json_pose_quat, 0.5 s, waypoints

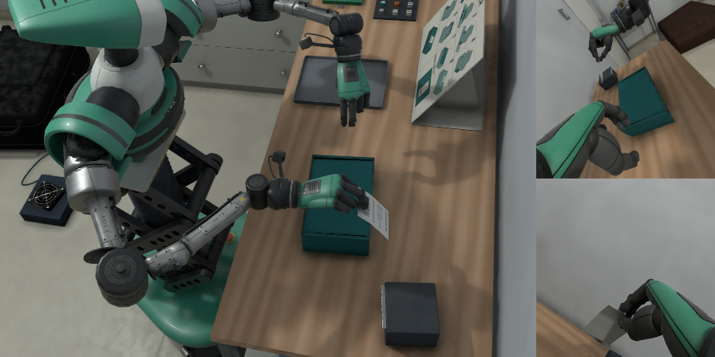R 611 -132 228, 76 12 -63, 63 10 77, 0, tips 14 40 123, 23 50 126, 5 51 125, -10 43 56, -22 42 51. L 513 167 174, -1 -1 -100, -35 94 -1, 44, tips 15 -17 124, 24 -76 125, 6 -76 126, -10 -40 66, -22 -39 60. Base. Camera 744 -859 1290, -26 56 -79, 95 29 -11
{"right": {"position": [0.611, -0.132, 0.228], "rotation": [0.277, 0.586, 0.688, 0.326], "gripper": 0.000, "thumb": [0.014, 0.040, 0.123], "index": [0.023, 0.050, 0.126], "middle": [0.005, 0.051, 0.125], "ring": [-0.010, 0.043, 0.056], "little": [-0.022, 0.042, 0.051]}, "left": {"position": [0.513, 0.167, 0.174], "rotation": [0.006, 0.178, -0.984, 0.004], "gripper": 0.044, "thumb": [0.015, -0.017, 0.124], "index": [0.024, -0.076, 0.125], "middle": [0.006, -0.076, 0.126], "ring": [-0.010, -0.040, 0.066], "little": [-0.022, -0.039, 0.060]}, "base": [0.000, 0.000, 0.000]}

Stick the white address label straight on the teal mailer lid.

{"right": {"position": [0.551, -0.031, 0.236], "rotation": [0.283, 0.592, 0.681, 0.326], "gripper": 0.004, "thumb": [0.014, 0.035, 0.124], "index": [0.022, 0.057, 0.126], "middle": [0.005, 0.057, 0.125], "little": [-0.021, 0.041, 0.051]}, "left": {"position": [0.514, 0.168, 0.174], "thumb": [0.015, -0.018, 0.124], "ring": [-0.010, -0.040, 0.067], "little": [-0.022, -0.040, 0.059]}}
